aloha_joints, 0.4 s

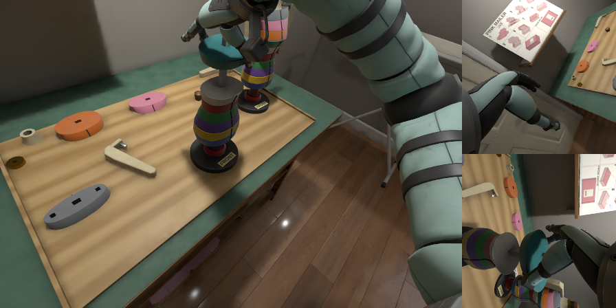R joints 98 65 -38 113 104 -120 54, 582 -191 286, 33 -41 -85, 79 61 1, 81, tips 14 -8 103, 22 114 88, 3 82 108. L joints 39 106 39 107 144 -121 71, 422 368 406, 17 -1 -99, -98 9 -17, 74, tips 13 4 104, 18 -83 105, 4 -83 106. Torso joints 110. Base. Head -24 31. Camera 240 -36 445, 57 -35 -74, -39 -91 13
[0.679, 1.847, 0.686, 1.862, 2.508, -2.110, 1.248, 0.91, 0.013, 0.004, 0.104, 0.018, -0.083, 0.105, 0.004, -0.083, 0.106, 1.713, 1.138, -0.659, 1.967, 1.822, -2.091, 0.936, 1.00, 0.014, -0.008, 0.103, 0.022, 0.114, 0.088, 0.003, 0.082, 0.108, 0.110, 0.000, 0.000, 0.000, -0.418, 0.549]

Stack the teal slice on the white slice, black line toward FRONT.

[0.679, 1.846, 0.688, 1.862, 2.510, -2.114, 1.250, 0.92, 0.013, 0.004, 0.104, 0.018, -0.082, 0.105, 0.004, -0.082, 0.106, 1.580, 1.140, -0.668, 2.061, 1.689, -2.009, 0.946, 0.97, 0.013, 0.002, 0.104, 0.022, 0.116, 0.086, 0.004, 0.065, 0.107, 0.110, 0.000, 0.000, 0.000, -0.419, 0.549]
